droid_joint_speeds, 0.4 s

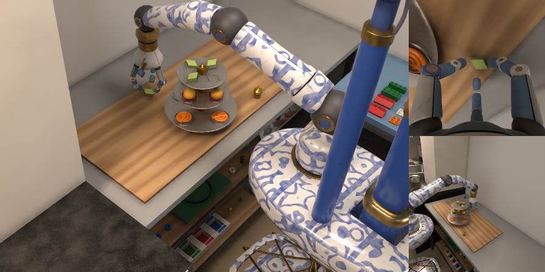R joints -14 61 -12 56 12 64 -3, 667 100 54, -1 1 -100, 99 11 -1, 45, tips 0 -30 146, 27 16 147, -26 15 146. Torso joints 530. Base. Camera -419 944 1188, 50 -51 -71, -69 -72 4

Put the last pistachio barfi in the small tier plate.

[0.00, 0.09, 0.02, 0.02, 0.01, -0.11, 0.00, 0.68, 0.000, 0.000, 0.000, 0.000, 0.000, 0.000, 0.000, 0.000, 0.000, 0.000, 0.000, 0.000, 0.000]
